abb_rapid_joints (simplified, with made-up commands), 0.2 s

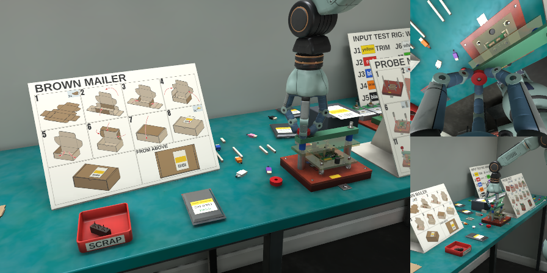R joints -11 3 114 -3 52 167, 379 74 128, 0 0 -100, -90 -44 0, 24, tips 0 -19 146, 18 10 147, -17 10 146. Torso joints 163. Base. Camera -232 486 424, 89 -24 -39, -28 -96 -5
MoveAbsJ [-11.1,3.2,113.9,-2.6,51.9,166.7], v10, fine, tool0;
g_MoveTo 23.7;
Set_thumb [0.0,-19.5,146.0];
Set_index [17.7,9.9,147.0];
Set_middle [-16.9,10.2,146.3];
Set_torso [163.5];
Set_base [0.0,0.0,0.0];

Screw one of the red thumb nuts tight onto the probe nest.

MoveAbsJ [-11.0,3.2,114.0,-2.6,51.9,165.3], v10, fine, tool0;
g_MoveTo 25.4;
Set_thumb [0.0,-21.6,146.1];
Set_index [19.7,10.4,147.0];
Set_middle [-18.5,10.6,146.3];
